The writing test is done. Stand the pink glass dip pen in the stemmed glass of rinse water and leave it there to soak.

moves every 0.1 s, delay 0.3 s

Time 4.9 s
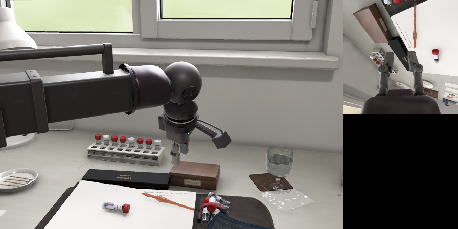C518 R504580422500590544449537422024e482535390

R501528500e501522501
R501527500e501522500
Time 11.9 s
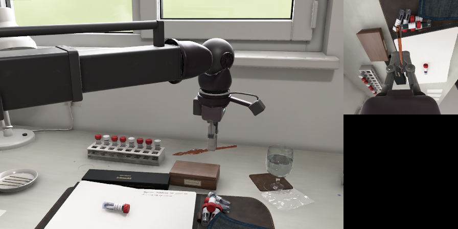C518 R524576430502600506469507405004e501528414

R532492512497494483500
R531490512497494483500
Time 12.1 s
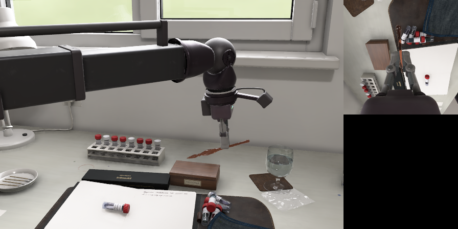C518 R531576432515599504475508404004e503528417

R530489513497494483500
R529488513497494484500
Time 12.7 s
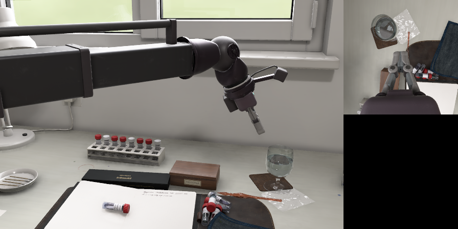C518 R552570439549587503492507401000e507528425

R500500500
R500500500500500500520
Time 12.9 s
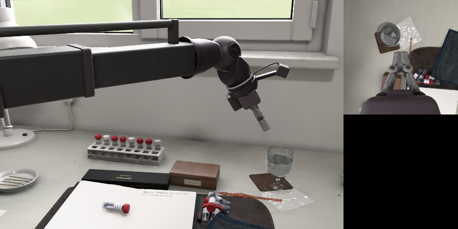C518 R554570440551586503494508401000e507528426

R500503499500500503500
R500506498500501508500
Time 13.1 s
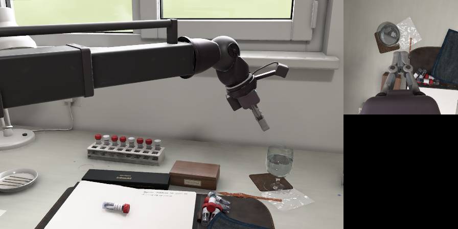C518 R553570440552585503493507400000e507528426

R500509496500502512500
R499511495500502515500
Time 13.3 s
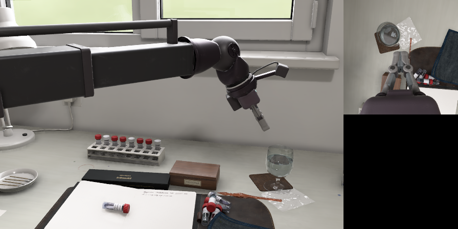C518 R553570440552585503493507400000e507528426

R498510495500503517500
R498509495500503518500
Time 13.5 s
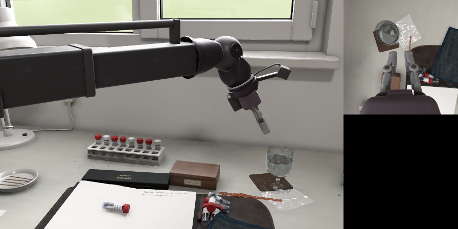C518 R553571440547588503492507401019e509528426

R497507495500503518500
R497505495500502517500
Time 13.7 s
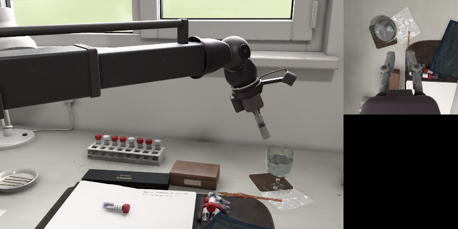C518 R553573439537593502490506401020e513528425

R497503496500502515500
R497501497500502513500
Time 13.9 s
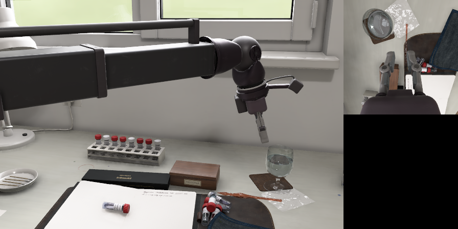C518 R553575438525597502487505401020e519528425

R498500499500502508500
R499500500500501503500
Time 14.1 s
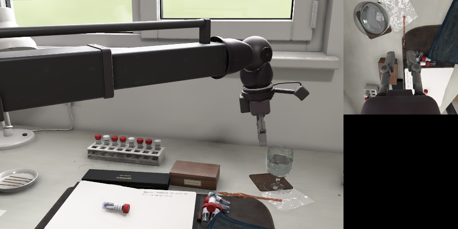C518 R552576437512599501485503401020e524528424

hold
hold
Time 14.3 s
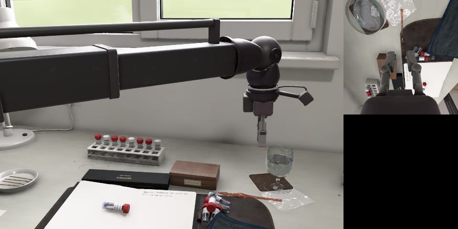C518 R551577436502600502483502401020e528528424

hold
R501502500
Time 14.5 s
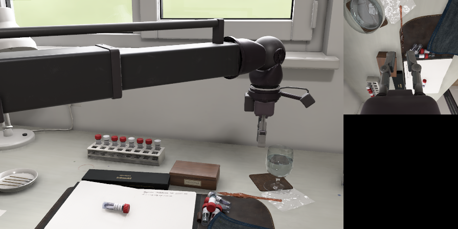C518 R551577436500600502482502402020e529528424

R500508500e501508499
R500515499e500515499
R500521500e500520499
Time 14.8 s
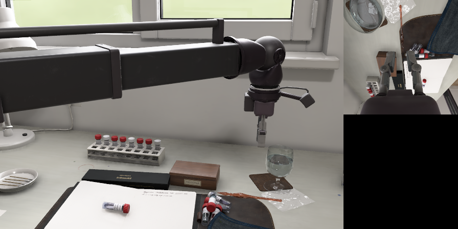C518 R551577436500600502482501402020e529528424

R500526500e501522500
R500529500e501522500
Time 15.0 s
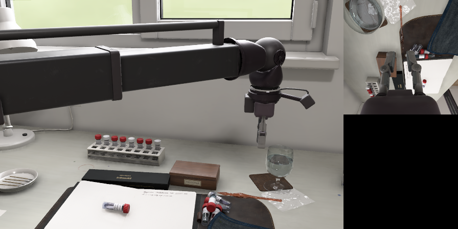C518 R551578436500600502482501402020e529529424

R500529500e501522500
R500528500e501522500
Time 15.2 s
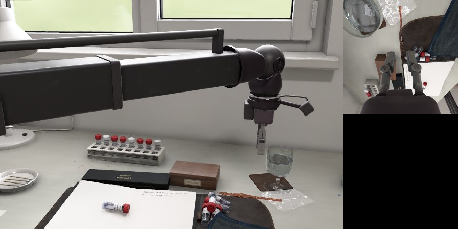C518 R551582436500600502482501402020e529534424

R500528500e501522500
R500528500e501522500
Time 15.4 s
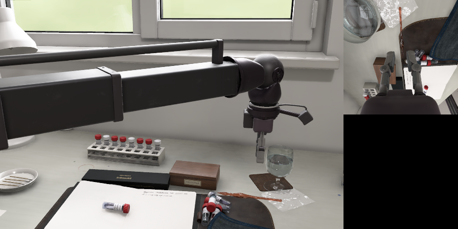C518 R551588436500600502482501402020e529539424

R500528500e501522500
R500529500e501522500
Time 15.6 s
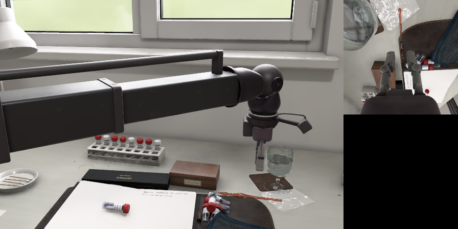C518 R551593436500600501482501402020e529544424

R500528500e501522500
R500526500e501522500
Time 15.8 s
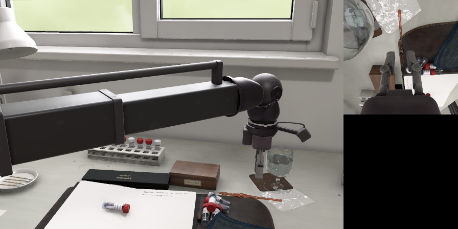C518 R551598436500600501482501402020e529549424

R500521500e501521499
R500513500e501513499
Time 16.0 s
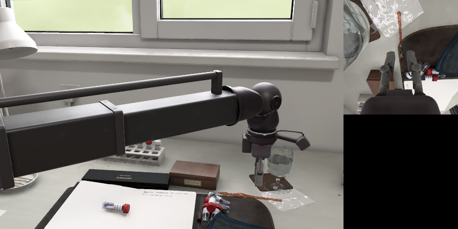C518 R551603436500600501482501402020e529554424

hold
hold
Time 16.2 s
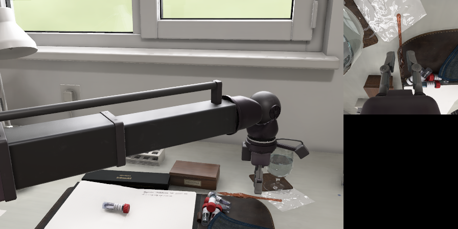C518 R551608436500600501482501402020e529559424

hold
R500502500
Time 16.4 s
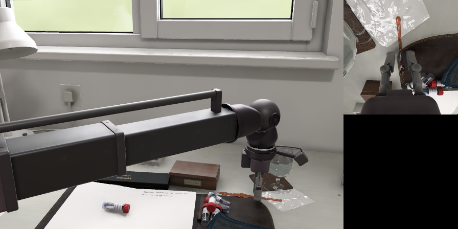C518 R551611436500600502482502402020e529562424

R500504500
R500504500
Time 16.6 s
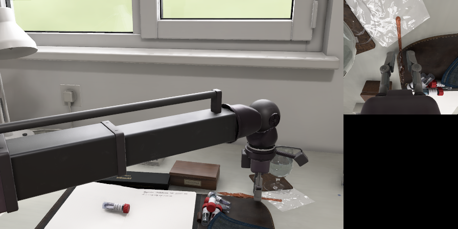C518 R551611436500600502482502402020e529562424

hold
hold
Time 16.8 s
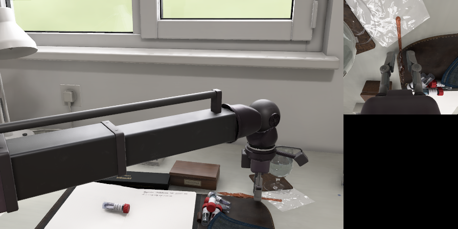C518 R551611436500600502482502402020e529562424

hold
R500500500500500500480
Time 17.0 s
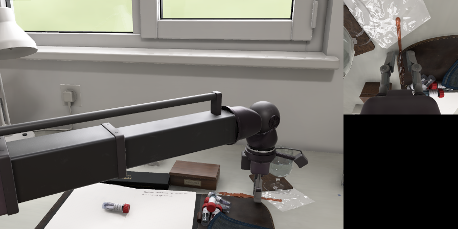C518 R551612436500600502482501402020e529563424

hold
hold
hold
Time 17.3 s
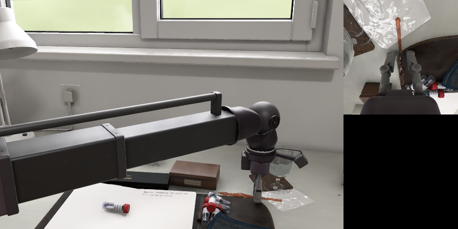C518 R551612436500600502482501402020e529563424

hold
hold
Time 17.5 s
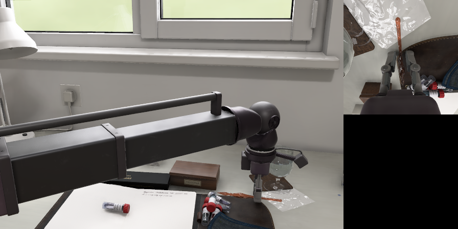C518 R551612436500600502482501402013e529563424

hold
hold
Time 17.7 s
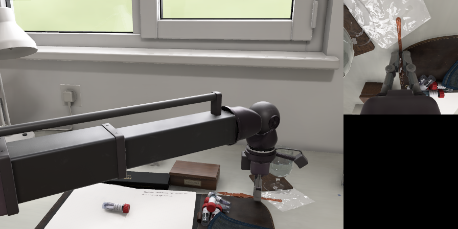C518 R551612436500600502482501402006e529563424

R500498500
R500493500e501493500
R500485500e501486500
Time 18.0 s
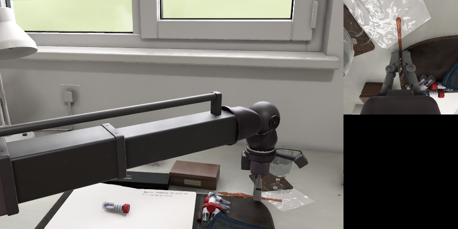C518 R551612436500600502482501402005e529563424

R500478500e501480500
R500473500e501478500
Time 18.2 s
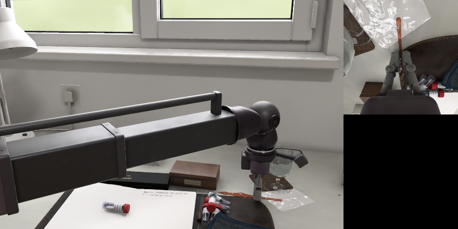C518 R551612436500600502482501402005e529563424

R500471500e501478499
R500471500e501478499
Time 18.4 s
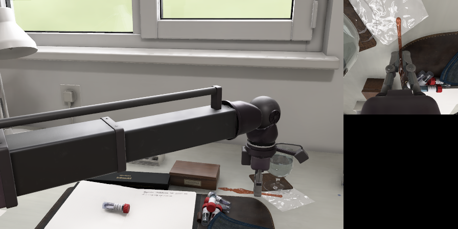C518 R551608436500600502482501402005e529560424

R500471500e501478500
R500472500e501478500
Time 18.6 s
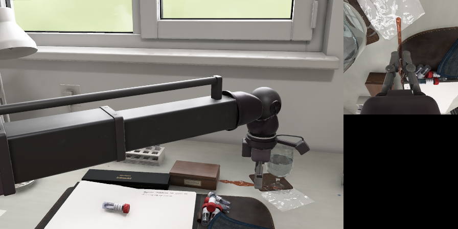C518 R551603436500600502482502402005e529555424

R500472500e501478500
R500471500e501478500
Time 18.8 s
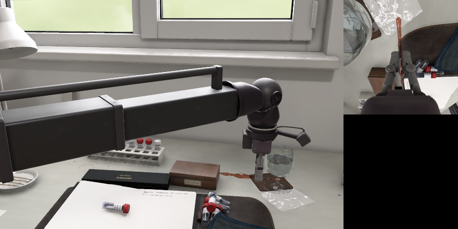C518 R551598436500600502482502402005e529550424

R500473500e501478500
R500479500e501479500
